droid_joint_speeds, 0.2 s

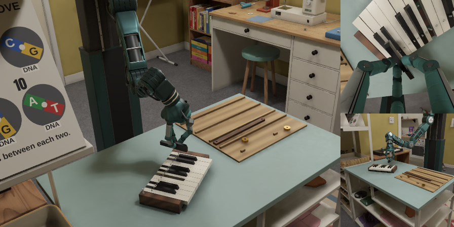R joints 21 36 85 37 -105 122, 558 -117 113, -4 -3 -100, -60 -80 4, 9, tips 0 -12 151, 16 9 153, -8 5 152. Torso joints 638. Base. Camera 1498 -778 836, -73 50 -47, 59 80 -6

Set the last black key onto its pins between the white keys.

[0.21, 0.68, -1.39, 0.06, 0.33, -0.85, 1.00, 0.000, 0.000, 0.000, 0.000, 0.000, 0.000, 0.000, 0.000, 0.000, 0.000, 0.000, 0.000, 0.00]
